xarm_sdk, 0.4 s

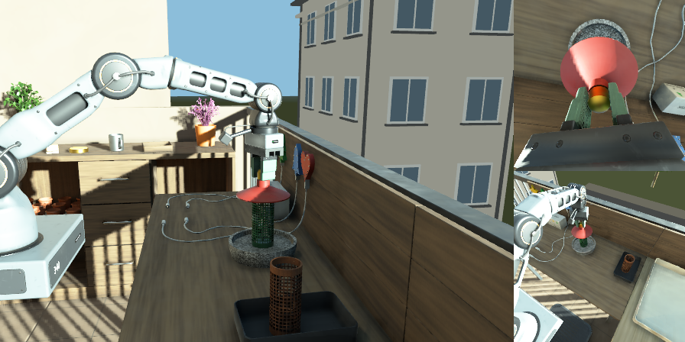R 640 102 217, 0 0 -100, -42 91 0, 28. Camera 474 -942 456, 14 97 -22, 99 -14 1
arm.set_servo_cartesian([640.2, 101.8, 217.2, 179.9, -0.1, -155.0])
arm.set_gripper_position(256)

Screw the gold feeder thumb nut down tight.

arm.set_servo_cartesian([640.1, 100.8, 218.1, 179.9, -0.1, -154.7])
arm.set_gripper_position(365)
